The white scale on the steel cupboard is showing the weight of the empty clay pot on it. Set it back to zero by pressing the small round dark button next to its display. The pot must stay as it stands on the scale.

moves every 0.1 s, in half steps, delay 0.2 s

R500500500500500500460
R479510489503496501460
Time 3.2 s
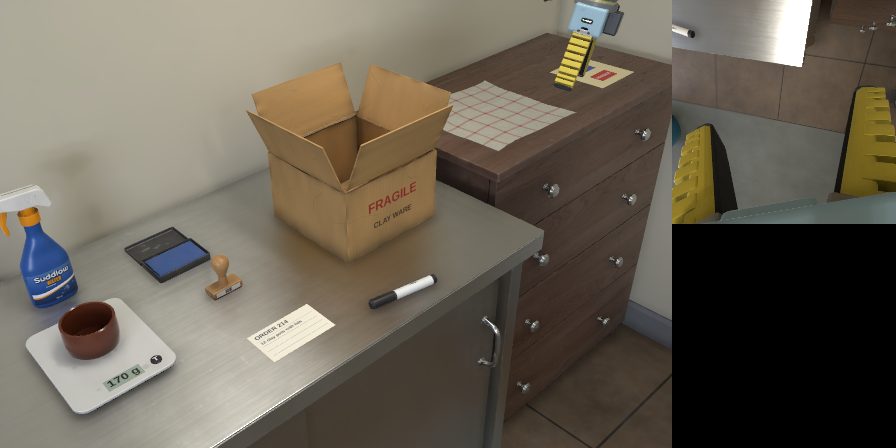C534 R598623542479597494545516588092e655574512

R444524472506490504460
R419532456507486508460
R414534449510484509460
R412532444510482509460
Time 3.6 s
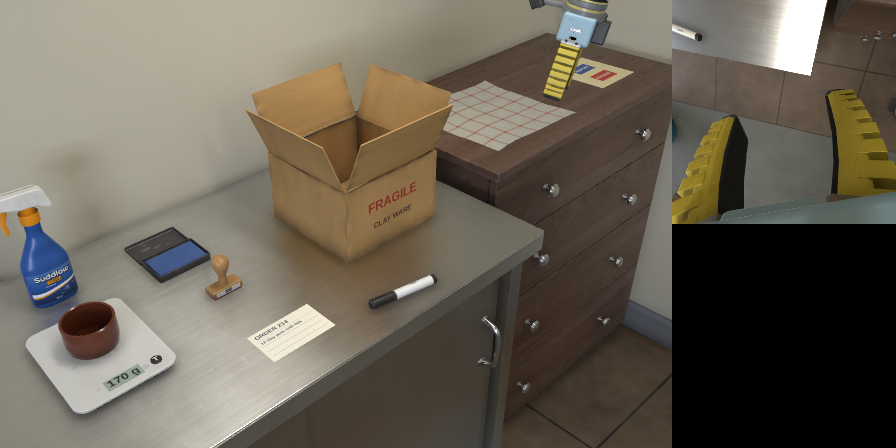C534 R590627538477597495540514591055e651575510

R413530441510482509472
R416530438512484510500
R419528434512484510500
R422526431512484508500
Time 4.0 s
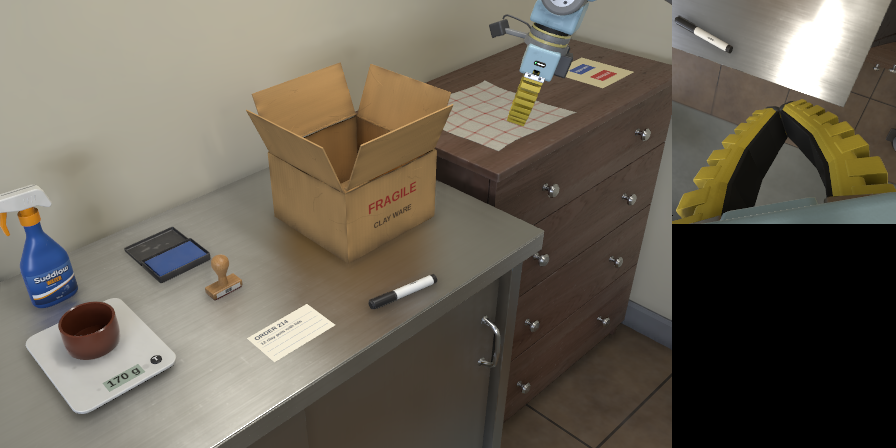C534 R570634526472596498527510596000e640580502

R428524433512484508500
R433526429512484508500
R430524424512486510500
R433522419512486508500
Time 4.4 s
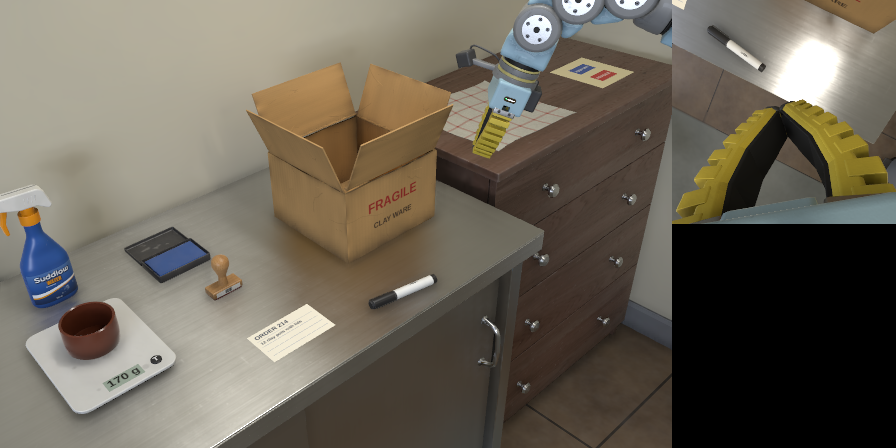C534 R554641511467594502514503599000e630584492

R436520415512484508500
R439516414512484508500
R450514419512486508500
R466510438508490505500
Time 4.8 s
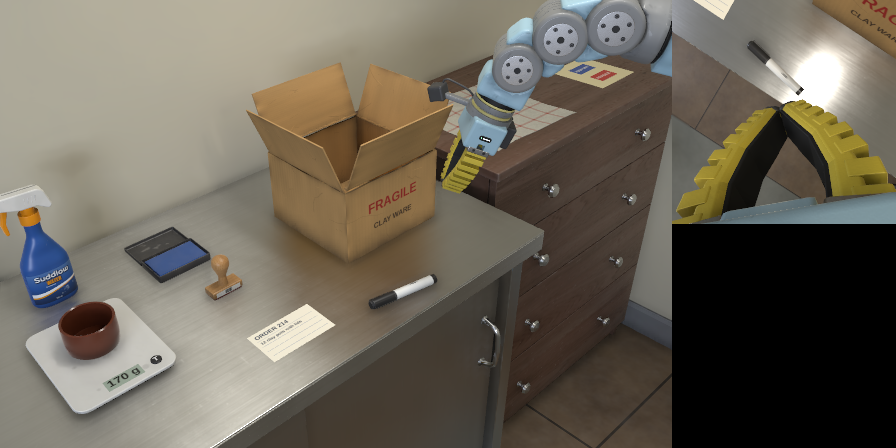C534 R539646493461592506502495600000e622586479

R484504470
R496498495
R501498502501500502500
Re478648470
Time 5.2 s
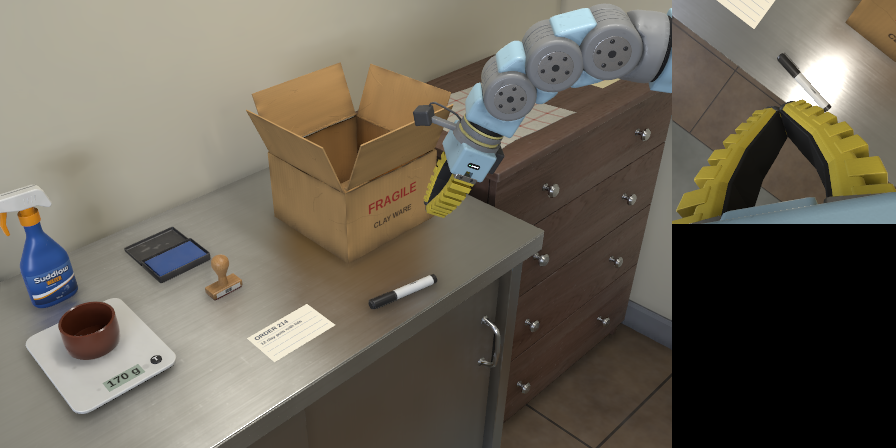C534 R533647482458591508497490599000e617587470

Re461674453
hold
hold
hold
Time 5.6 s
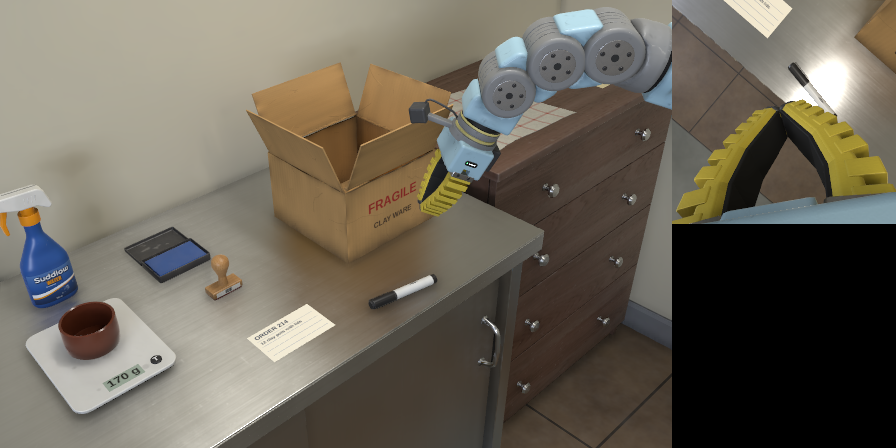C534 R529643478455589506491488599000e615592469

hold
hold
hold
hold
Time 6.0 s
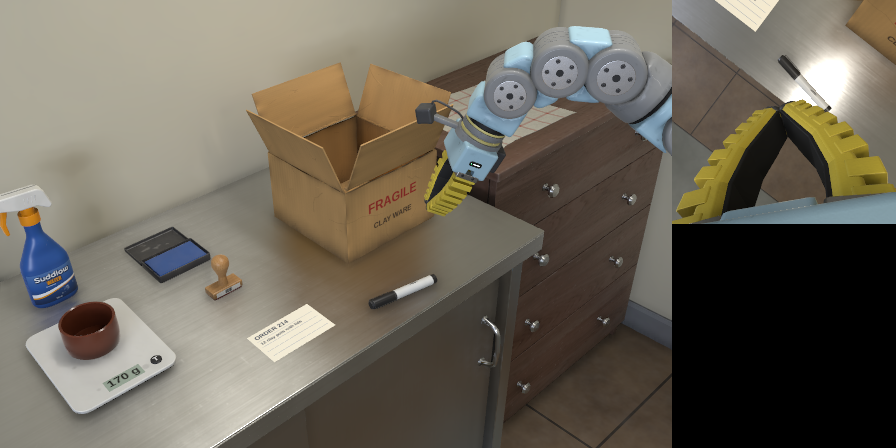C534 R533647482457590507497490599000e613608464

hold
hold
B504500503
B510500508
B519500513
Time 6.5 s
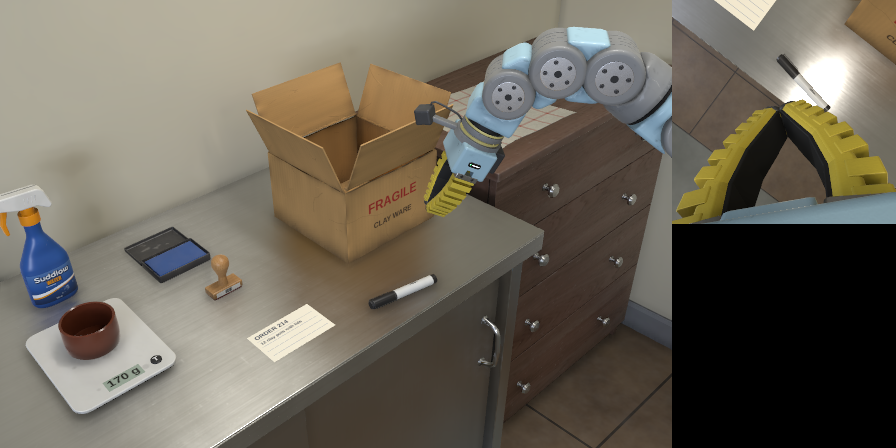C534 R533647482457590508497490599000e612608464

B527499519
B534498524
B541498529
B548497534
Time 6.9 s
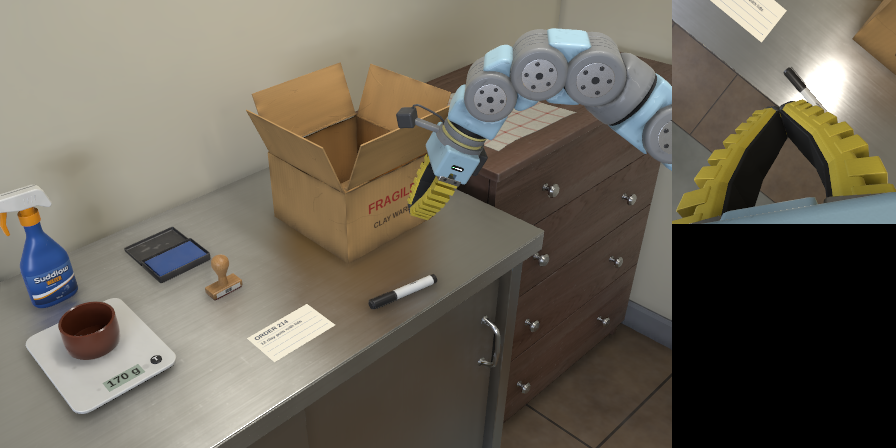C534 R525647481457590506493490599000e605608466

B554495538
B558493541
B561491543
B564488545
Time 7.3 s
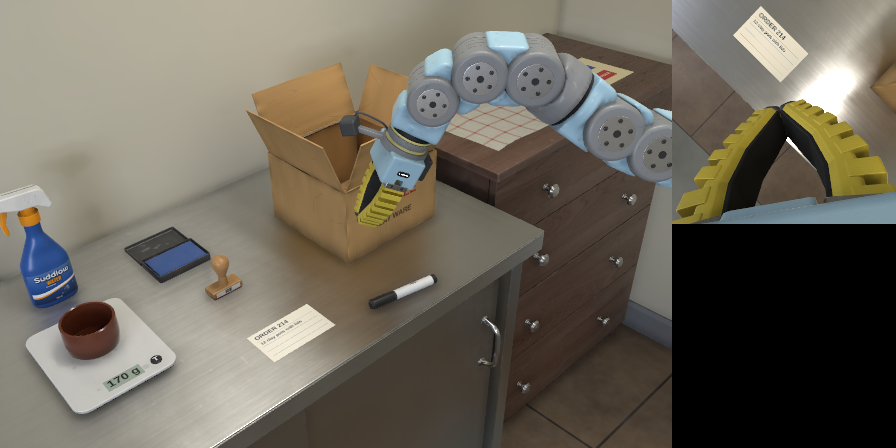C534 R503647476457590502483490598000e584608469

B566485547
R501500502 B566483547
B565480547
B563478547
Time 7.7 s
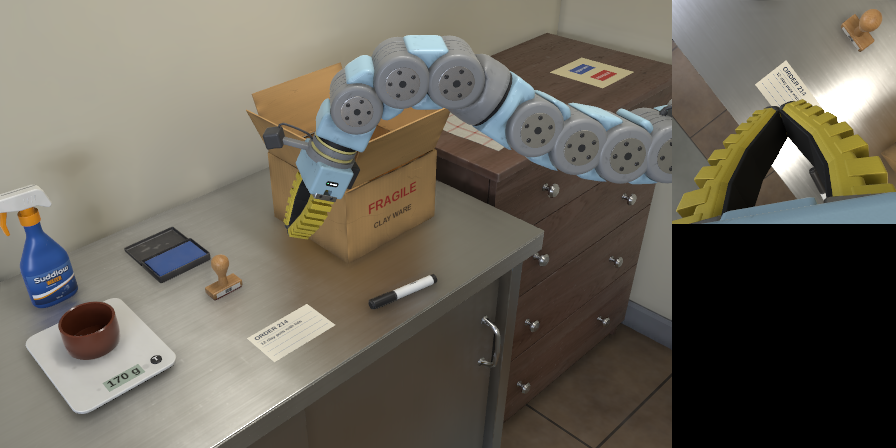C534 R477647469457590496469490595000e558608474

B561477545
B556476543
B551476540
B546477536
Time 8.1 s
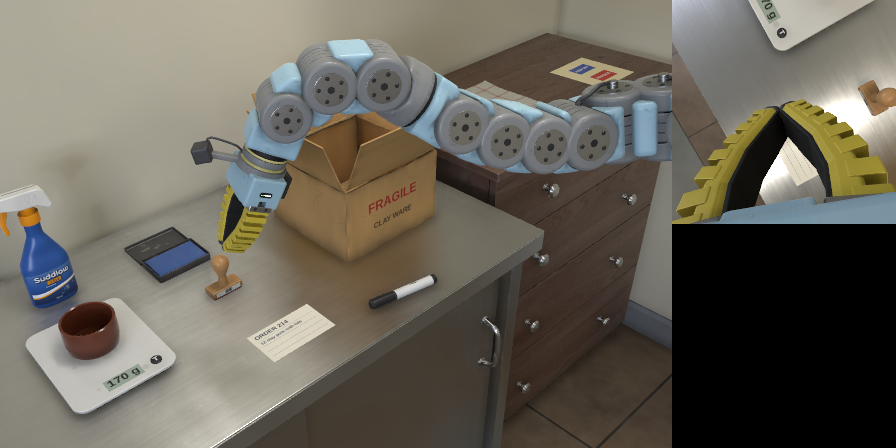C534 R454647461458590490456490589000e534608477

B540479532
B533481528
B526483523
B520487518
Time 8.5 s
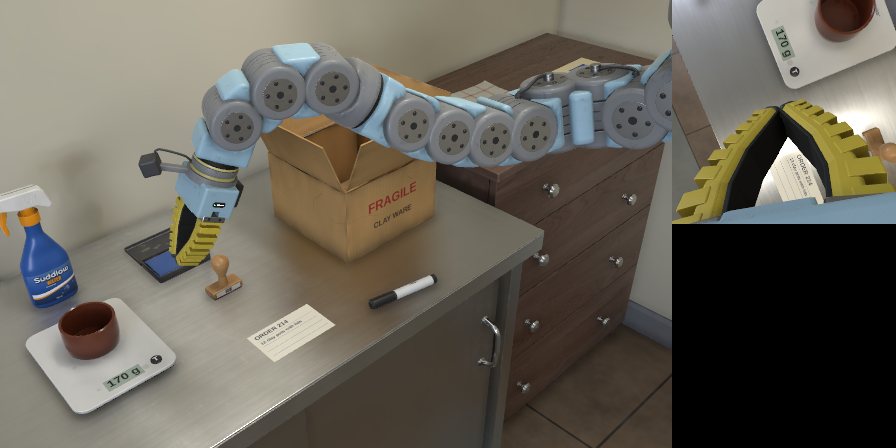C534 R440647454460590485446490584000e517608480

B514491512
B507495506
hold
hold
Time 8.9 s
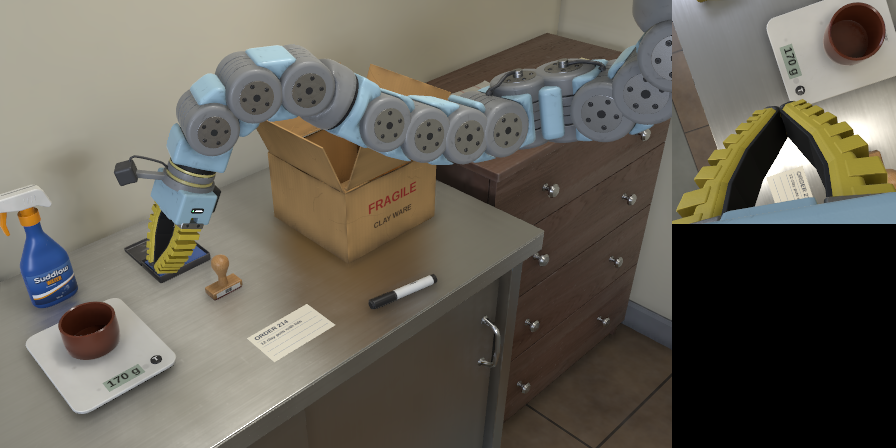C534 R434647451460590483441490580000e510608480

hold
hold
hold
R500528506500508500500
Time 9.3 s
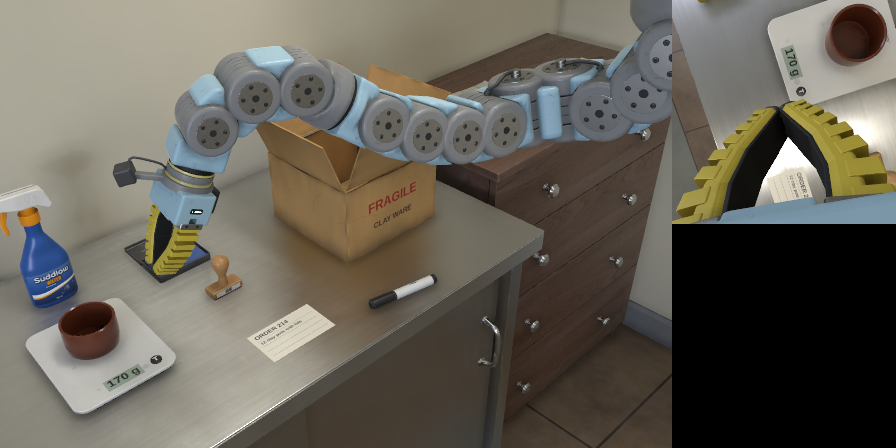C534 R434647450461590482441490580000e510609481

R499556515497514499500e514562475
R501574519497516499500
R499584520497520499500
R497586520493520498500
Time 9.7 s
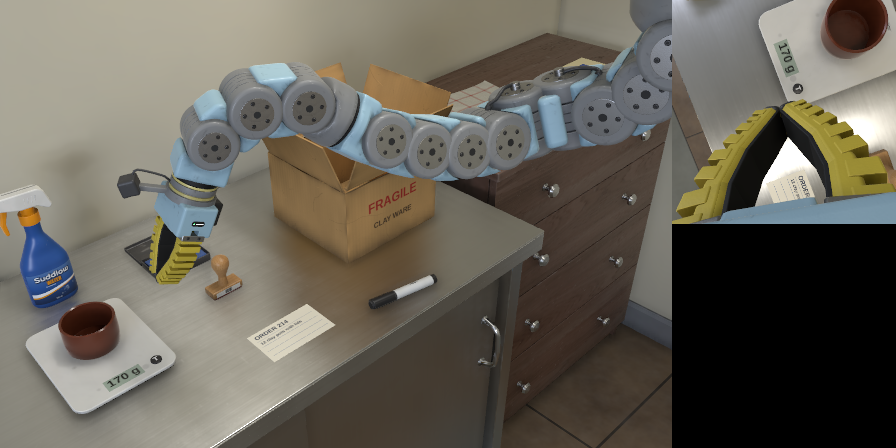C534 R434655453460590484447491584000e511615478

R494580513491518499500
R488568509491514499500
R486550503492510501500
R491526499494506502500
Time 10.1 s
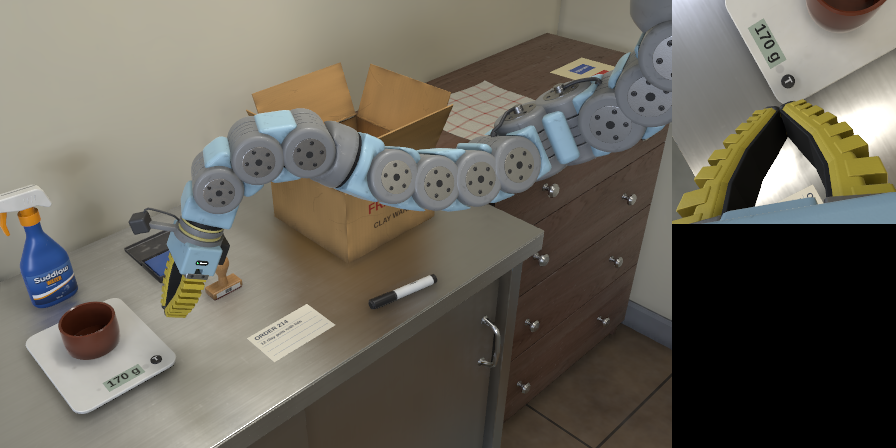C534 R433674456460590485459497591000e513629476

hold
hold
hold
R473526491e475500507
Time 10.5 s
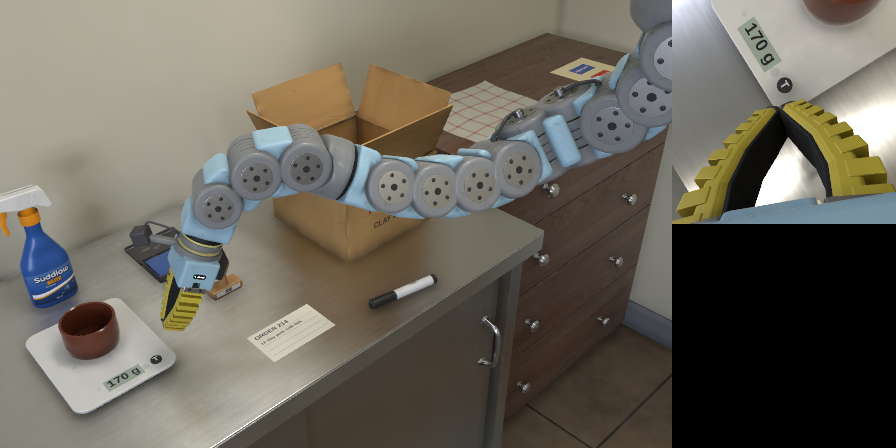C534 R431678457459590483462500593000e513634477

R448548481e452498508
R449546485e456494504
R468544489e471492502
R485536495e483502500
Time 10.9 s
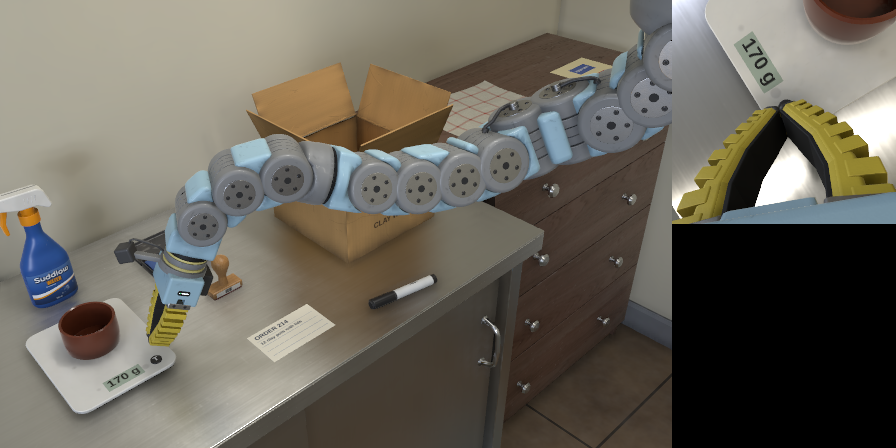C534 R424685454459590484462500593000e507633479

R494522496e500518494
R502514499e503524492
R502510499e505522492
R500510500e502514495
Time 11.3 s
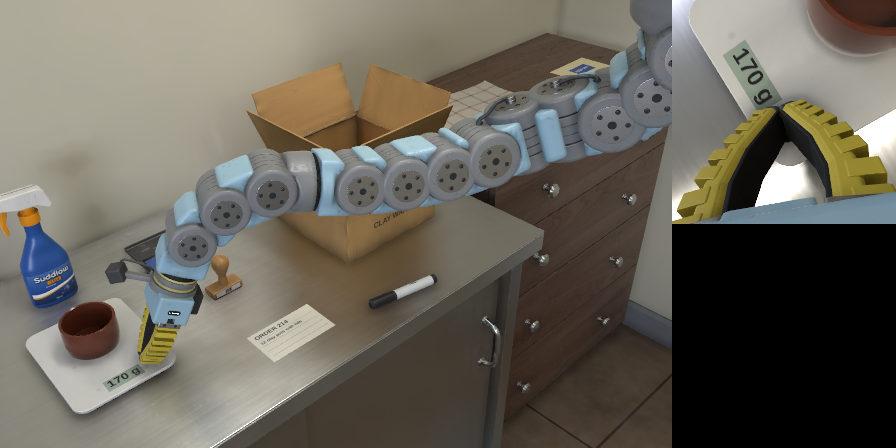C534 R421692453459590483462500593000e503632479

Re499506498
hold
hold
R500476500
R503446501
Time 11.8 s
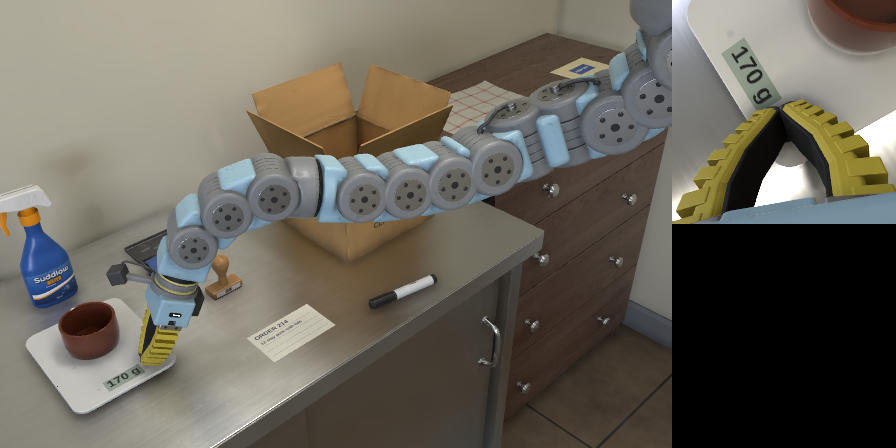C534 R421693453459589483462500593000e503635478

R508422503
R515410507499500498540
R526410512501500497540
R531414514501500497540
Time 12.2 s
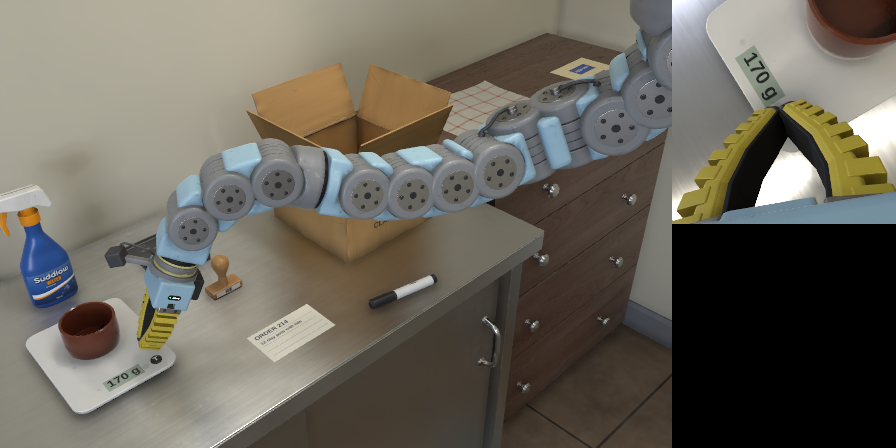C534 R422682454458589483462500593000e505633477

R529434508499498498540
R520454507501498497540
R510476505501500497537
hold
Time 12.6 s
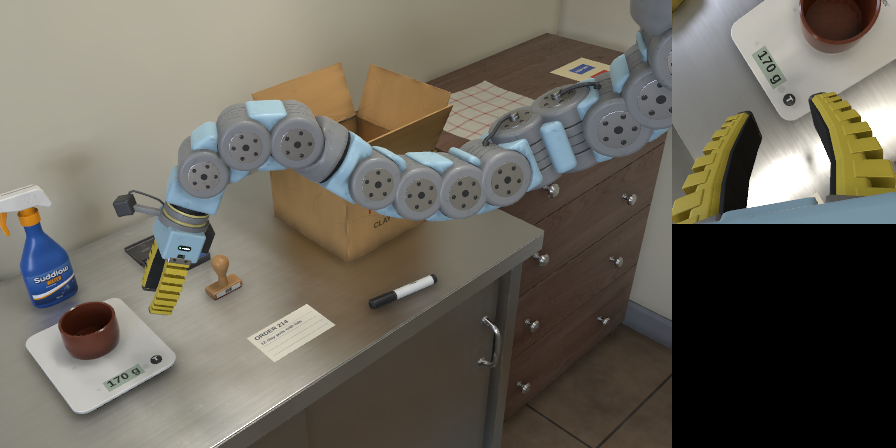C534 R428664456458589483462500593054e508629475

hold
hold
hold
hold
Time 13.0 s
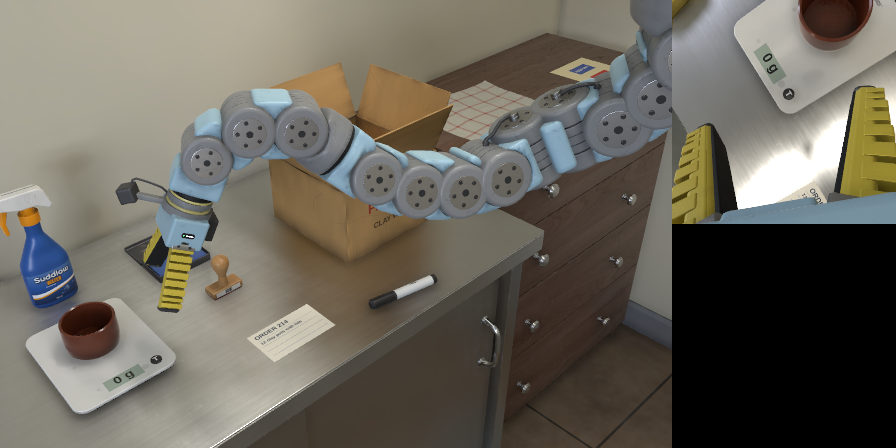C534 R430661457458589483462500593091e508627475

hold
hold
hold
hold
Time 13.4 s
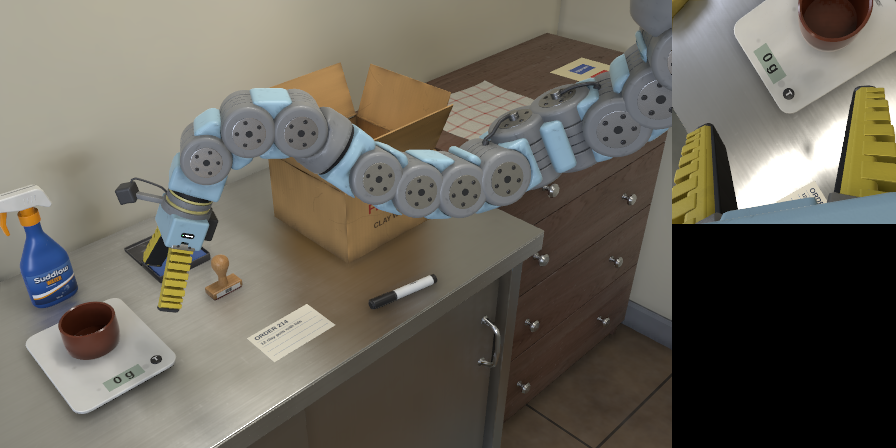C534 R430661457459589483462500593091e508627475

hold
hold
hold
hold
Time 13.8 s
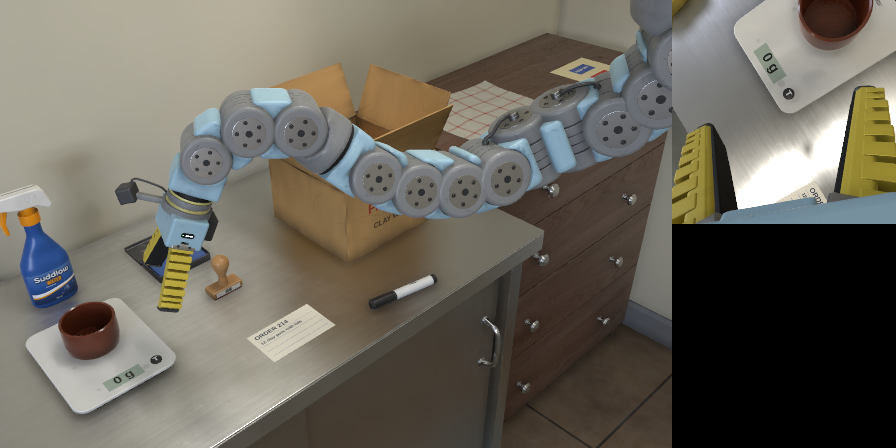C534 R430661457459589483462500593091e508627475

done
